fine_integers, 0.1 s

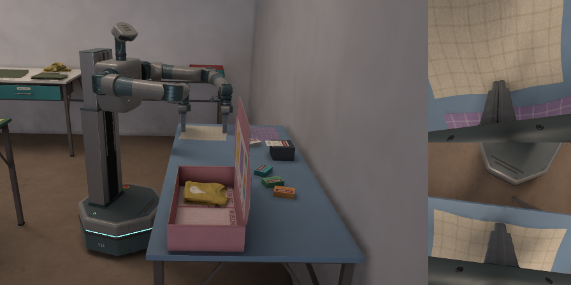R 428 57 13, 0 0 -100, -30 95 0, 0. L 670 133 13, 0 0 -100, -30 95 0, 0. Base. Camera 1259 -2016 752, -27 90 -34, 95 30 3
42760,5732,1328,-4728,31041,0,0,67045,13288,1329,4718,-31059,17,0,0,0,0

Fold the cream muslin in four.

42804,5694,1144,-4733,31051,-8,294,67012,13304,1114,4705,-31048,28,465,-1,0,3
